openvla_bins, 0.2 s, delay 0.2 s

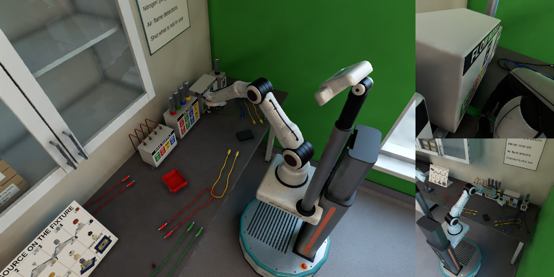R 24 -209 1799, -22 52 83, 51 -66 55, 0, tips 24 53 154, 26 76 157, 9 62 104, -14 57 93, -30 55 84. Base. Camera 2049, -7 -67 -73

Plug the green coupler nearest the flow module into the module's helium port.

123 127 127 128 128 128 1 129 130 126 129 126 125 128 128 126 128 128 126 128 128 127 128 128 128
